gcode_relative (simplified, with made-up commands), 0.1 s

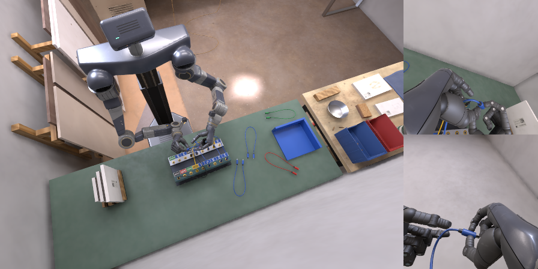R 516 92 1157, 92 38 10, 18 -63 75, 1, tips 18 35 106, 20 57 108, 6 45 62, -10 43 56, -22 42 51. L 502 141 1182, 5 -93 -36, -98 -11 15, 14, tips 15 -26 124, 15 -67 125, 7 -44 74, -10 -41 66, -21 -39 60. Base. Camera 783 64 2131, -32 13 -94, 34 94 1

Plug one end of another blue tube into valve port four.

T1 G91 G1 X0.0 Y0.0 Z0.0 A0.0 B0.0 C0.0 S0.0
T2 G91 G1 X0.3 Y-4.4 Z-1.7 A-0.2 B-0.3 C0.3 S14.3
